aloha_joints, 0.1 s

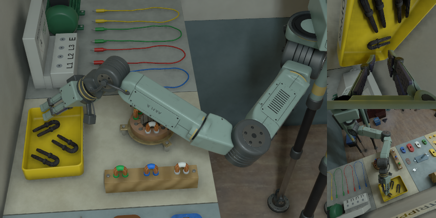R joints -66 84 69 89 106 65 -148, 908 195 72, 71 -12 -69, 59 63 50, 32. Torso joints 550. Base. Camera 559 1057 977, 4 -70 -71, -100 -7 1
[-1.147, 1.458, 1.210, 1.554, 1.851, 1.131, -2.578, 0.27, 0.550, 0.000, 0.000, 0.000]

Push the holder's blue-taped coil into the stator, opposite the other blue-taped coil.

[-1.147, 1.458, 1.211, 1.555, 1.851, 1.131, -2.578, 0.27, 0.550, 0.000, 0.000, 0.000]
